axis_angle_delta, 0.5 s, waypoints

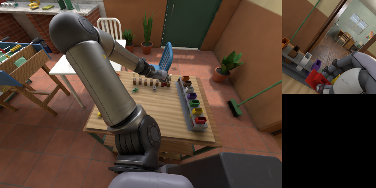R -40 -525 981, -34 -20 -92, -94 11 32, 9, tips 12 27 104, 19 49 106, 5 49 105, -8 36 47. Base. Head -85 52. Camera 56 -77 1418, 5 -61 -79, -100 -9 0

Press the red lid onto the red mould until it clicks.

position: -18.1 10.7 -0.1; rotation: -0.25 0.91 -0.34 19.0; gripper: 0.0; thumb: 0.2 1.6 -0.6; index: -0.1 -0.9 -0.3; middle: -0.1 -0.8 -0.4; ring: 0.0 0.0 0.0
